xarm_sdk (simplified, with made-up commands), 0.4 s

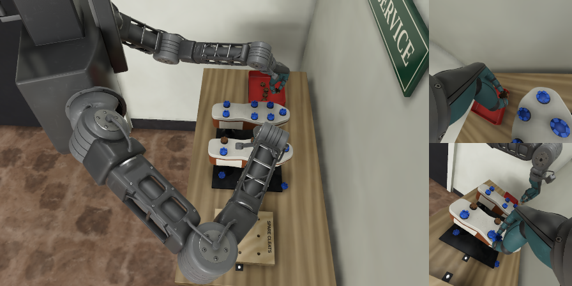R 460 -157 216, 1 -1 -100, 32 95 0, 10, tips 18 28 124, 19 62 126, 6 45 63, -10 43 56. L 639 118 197, -1 0 -100, -93 -37 1, 10, tips 16 -30 124, 16 -63 125, 7 -45 62, -10 -43 56. Base. Camera 153 -757 1107, 16 60 -79, 96 -27 -1
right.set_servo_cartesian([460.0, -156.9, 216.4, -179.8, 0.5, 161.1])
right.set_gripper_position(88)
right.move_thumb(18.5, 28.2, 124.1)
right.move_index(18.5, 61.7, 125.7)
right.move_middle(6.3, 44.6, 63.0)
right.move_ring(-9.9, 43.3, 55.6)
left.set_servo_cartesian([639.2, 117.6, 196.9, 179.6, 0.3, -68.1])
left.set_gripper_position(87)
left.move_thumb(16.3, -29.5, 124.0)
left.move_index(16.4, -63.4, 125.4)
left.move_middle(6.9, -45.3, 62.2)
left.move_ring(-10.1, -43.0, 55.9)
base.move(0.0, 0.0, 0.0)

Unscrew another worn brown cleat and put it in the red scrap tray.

right.set_servo_cartesian([519.0, -112.8, 243.5, -179.9, 0.4, 179.6])
right.set_gripper_position(0)
right.move_thumb(20.7, 49.3, 117.0)
right.move_index(19.6, 39.6, 116.8)
right.move_middle(6.3, 44.6, 62.9)
right.move_ring(-9.9, 43.3, 55.7)
left.set_servo_cartesian([682.7, 211.2, 132.0, 180.0, 0.4, -59.5])
left.set_gripper_position(0)
left.move_thumb(16.9, -49.6, 117.1)
left.move_index(19.0, -42.0, 117.4)
left.move_middle(6.9, -45.3, 62.1)
left.move_ring(-10.0, -42.8, 56.3)
base.move(-0.1, 0.0, 0.0)
